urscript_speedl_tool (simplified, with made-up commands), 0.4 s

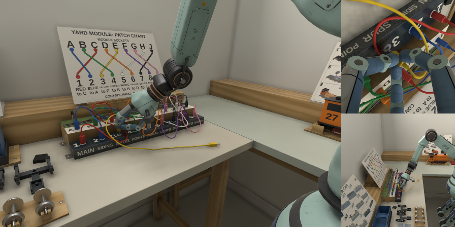R -154 257 610, -70 71 4, -70 -70 16, 5, tips 0 -7 143, 11 4 145, -12 4 144. Base. Camera 326, 1 33 94, 100 -4 0

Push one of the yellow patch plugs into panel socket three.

speedl(in_tool([-0.002, -0.011, 0.014, 0.00, 0.00, 0.00]), a=5)
rq_move(255)
set_thumb([0.000, 0.000, 0.000])
set_index([0.000, 0.000, 0.000])
set_middle([0.000, 0.000, 0.000])
set_base([0.000, 0.000, 0.000])
